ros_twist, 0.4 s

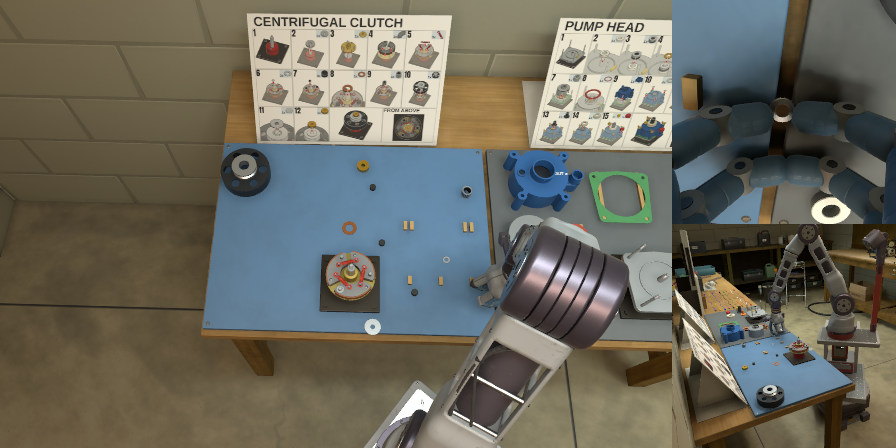R 375 -373 -3, 0 0 -100, -67 -75 0, 10, tips 18 -13 130, 18 13 130, -18 7 130, -18 -5 130. Base. Camera 400 123 1199, 26 -31 -92, -77 -64 0

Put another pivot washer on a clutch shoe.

twist: {linear: {x: 0.037, y: 0.027, z: 0.061}, angular: {x: 0.00, y: 0.00, z: 0.17}}
gripper: {position: 0.000}
thumb: {thumb_x: 0.000, thumb_y: 0.000, thumb_z: 0.000}
index: {index_x: 0.000, index_y: 0.000, index_z: 0.000}
middle: {middle_x: 0.000, middle_y: 0.000, middle_z: 0.000}
ring: {ring_x: 0.000, ring_y: 0.000, ring_z: 0.000}
cmd_vel: {linear: {x: 0.000, y: 0.000}, angular: {z: 0.000}}
